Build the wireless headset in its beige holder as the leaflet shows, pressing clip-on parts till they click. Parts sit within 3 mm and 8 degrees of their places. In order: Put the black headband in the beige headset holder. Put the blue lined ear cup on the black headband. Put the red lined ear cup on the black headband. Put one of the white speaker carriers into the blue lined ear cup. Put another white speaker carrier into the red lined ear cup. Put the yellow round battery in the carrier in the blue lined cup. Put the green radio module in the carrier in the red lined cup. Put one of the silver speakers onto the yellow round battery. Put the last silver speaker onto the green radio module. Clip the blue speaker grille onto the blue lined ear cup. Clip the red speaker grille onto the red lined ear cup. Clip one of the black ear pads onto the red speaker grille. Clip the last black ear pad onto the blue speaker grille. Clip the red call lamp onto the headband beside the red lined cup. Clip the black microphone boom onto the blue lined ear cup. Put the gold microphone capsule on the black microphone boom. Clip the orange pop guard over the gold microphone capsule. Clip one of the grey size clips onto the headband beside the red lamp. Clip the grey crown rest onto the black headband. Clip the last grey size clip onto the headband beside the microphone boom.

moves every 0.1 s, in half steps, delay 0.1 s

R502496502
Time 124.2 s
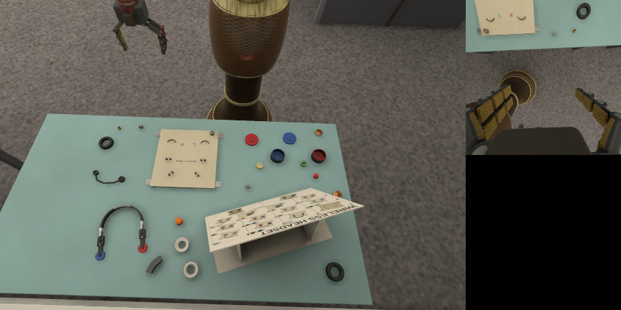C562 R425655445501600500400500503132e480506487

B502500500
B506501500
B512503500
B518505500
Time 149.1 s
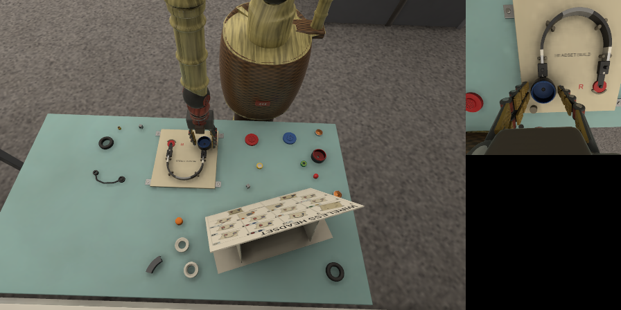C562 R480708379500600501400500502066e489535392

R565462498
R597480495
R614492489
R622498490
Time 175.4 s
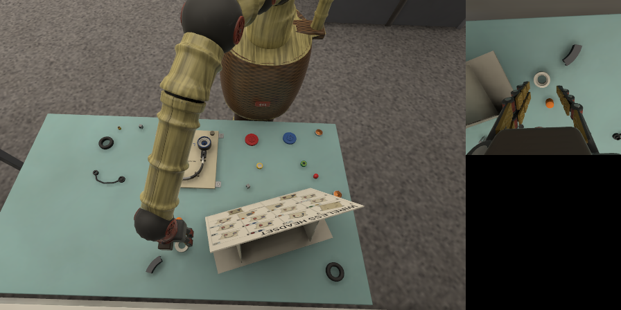C562 R466702281500600502400500503061e497565357

R505528493
hold
hold
hold
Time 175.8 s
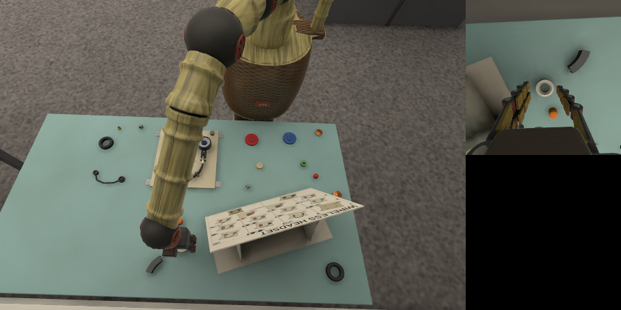C562 R467708279500600502400500503061e498572355

hold
hold
R499510504
R495522507498500500500
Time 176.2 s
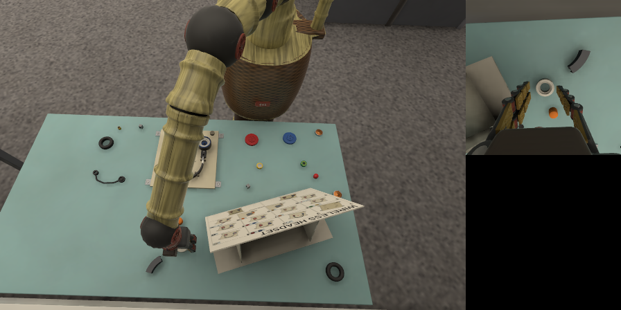C562 R467708279500600501400500502061e498571355

R496528509
R497520505
R502510502
hold
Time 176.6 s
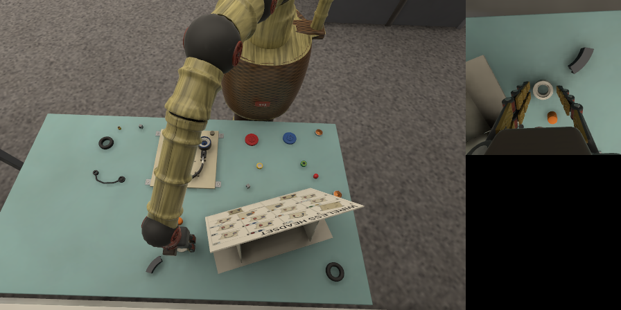C562 R465713280500600501400500503061e497575355

hold
R501496504500500500460
R501496504500500500460
R501496504500500500460
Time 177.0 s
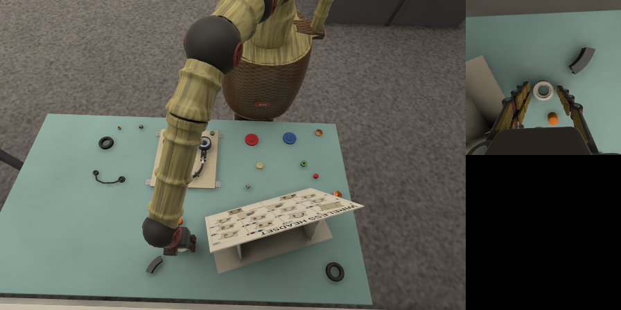C562 R466714280500600501400500503061e497576355

hold
hold
R502496502500500500460
R502496502500500500460
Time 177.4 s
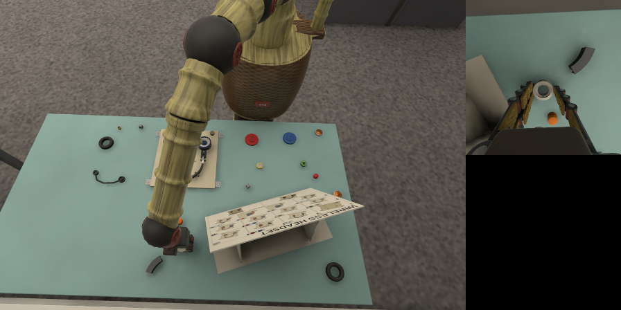C562 R465714280500600501400500503046e496576355

R502496502500500500490
R503496504500500500490
R503496504500500500490
R503492504
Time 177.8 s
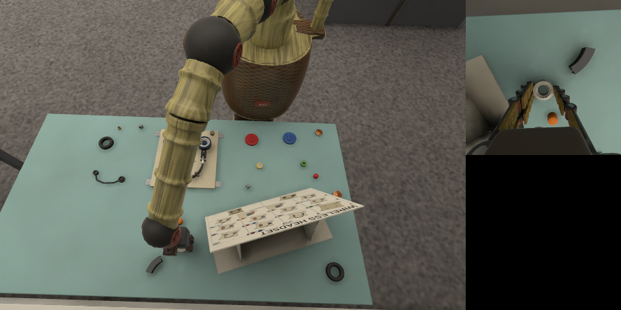C562 R466714280500600501400500503046e496576355

R502472502
R503448504
R499430508
R498428521
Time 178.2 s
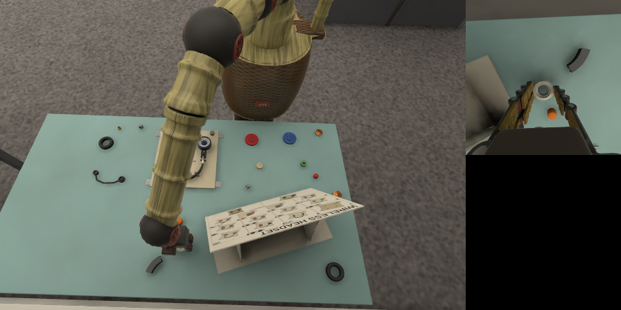C562 R466708280500600500400500502045e497572355

R491440550
R485456582
R481476605
R478488614
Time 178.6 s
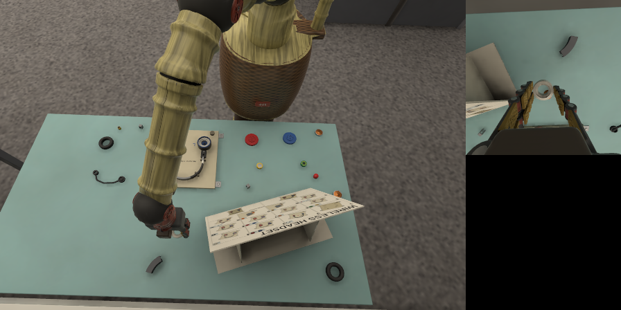C562 R463697292500600500400500502045e496557361

R479496616
R477496616
R477498616
R479498618
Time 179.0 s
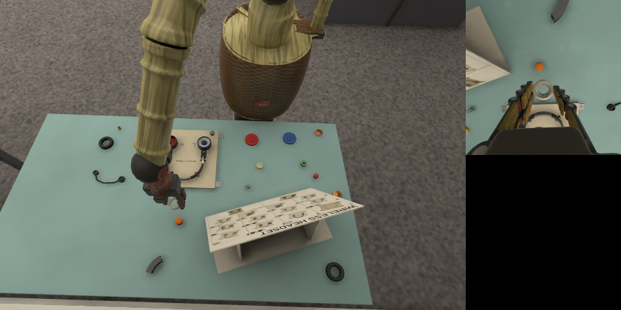C562 R458697315500600500400500503045e491545370

R479496618
R478496616
R478496616
R478498616
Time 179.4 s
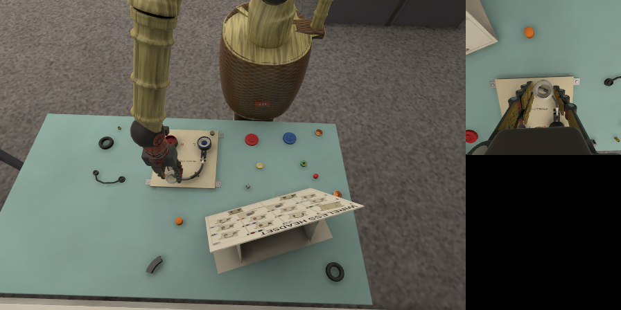C562 R453697339500600500400500503045e485537381

R477498616
R477498616
R477498616
R480502613
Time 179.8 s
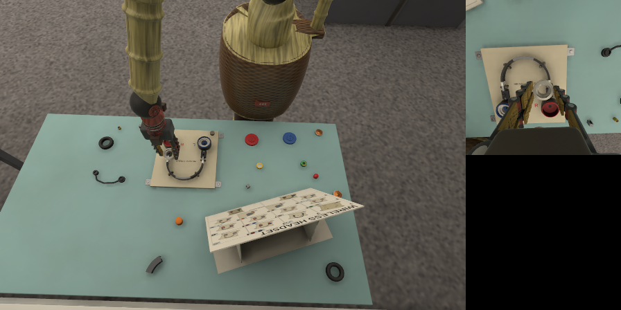C562 R448697362501600500400501502045e478532392

R484512592
R488518565
R494518534
R500510510
